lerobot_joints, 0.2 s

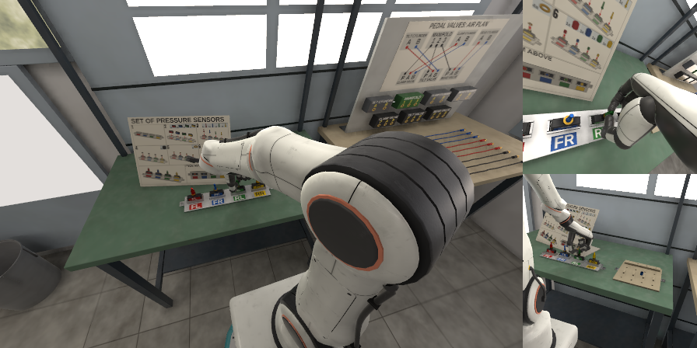R joints -19 -2 125 -59 51 74, 551 67 917, 1 2 -100, 79 -62 0, 0, tips 24 51 154, 26 80 156, 9 64 89, -15 61 79, -31 59 72. Torso joints 422. Base. Camera 19 132 1492, 69 -21 -70, -30 -95 0
{"j1.pos": -19.0, "j2.pos": -2.2, "j3.pos": 125.0, "j4.pos": -58.9, "j5.pos": 51.4, "j6.pos": 73.8, "grip.pos": 0, "thumb_x.pos": 24.2, "thumb_y.pos": 50.7, "thumb_z.pos": 153.8, "index_x.pos": 26.0, "index_y.pos": 80.3, "index_z.pos": 156.2, "middle_x.pos": 9.3, "middle_y.pos": 63.7, "middle_z.pos": 88.6, "ring_x.pos": -14.7, "ring_y.pos": 61.0, "ring_z.pos": 79.5, "little_x.pos": -31.2, "little_y.pos": 59.1, "little_z.pos": 71.9, "t1.pos": 421.7, "forward.pos": 0.0, "left.pos": 0.0, "turn_left.pos": 0.0}

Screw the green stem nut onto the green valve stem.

{"j1.pos": -23.0, "j2.pos": 5.5, "j3.pos": 116.3, "j4.pos": -62.7, "j5.pos": 72.9, "j6.pos": 86.9, "grip.pos": 0, "thumb_x.pos": 25.4, "thumb_y.pos": 61.5, "thumb_z.pos": 149.8, "index_x.pos": 27.8, "index_y.pos": 70.4, "index_z.pos": 151.4, "middle_x.pos": 9.4, "middle_y.pos": 62.9, "middle_z.pos": 89.1, "ring_x.pos": -15.1, "ring_y.pos": 61.5, "ring_z.pos": 79.1, "little_x.pos": -30.5, "little_y.pos": 59.0, "little_z.pos": 71.9, "t1.pos": 421.6, "forward.pos": 0.0, "left.pos": 0.1, "turn_left.pos": 0.0}
